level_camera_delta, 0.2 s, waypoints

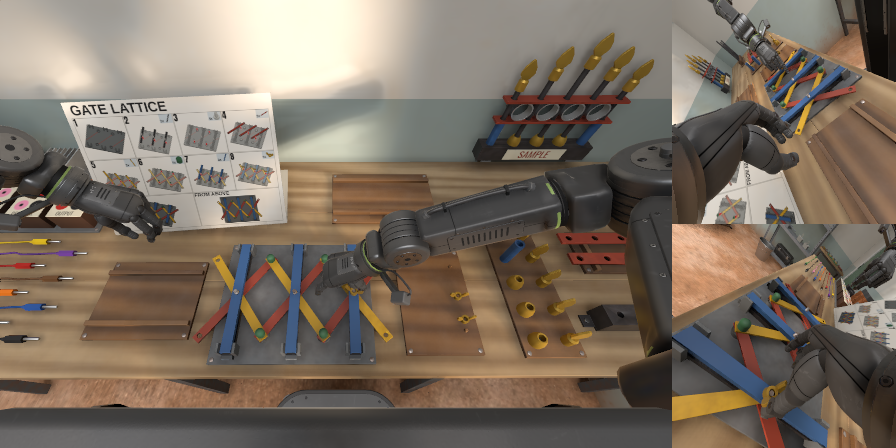R 8 547 216, 0 100 0, -100 0 -2, 54, tips 8 -7 103, 12 83 105, 6 36 62, -8 34 56, -18 33 50. L -361 447 288, 0 100 0, -100 0 0, 20, tips 13 -23 104, 20 -56 105, 6 -56 105, -8 -34 56, -18 -33 50. Base. Head 0 55. Camera 597, 0 82 57, 100 0 0

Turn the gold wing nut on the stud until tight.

R491500487500496500501t507500500i501500501m500500500r500500500l501500500 L500500500500500500500i500500500m500500500l500500500 B500500500
